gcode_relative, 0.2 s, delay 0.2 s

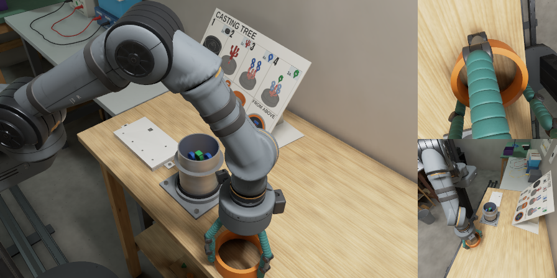R 341 -469 875, 0 1 -100, -88 -48 0, 107. Base. Camera 6 -742 1575, 50 56 -66, 75 -66 1

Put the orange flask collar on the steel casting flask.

G91 G1 X5.9 Y17.0 Z41.8 A0.1 B0.2 C-3.2 S98.2
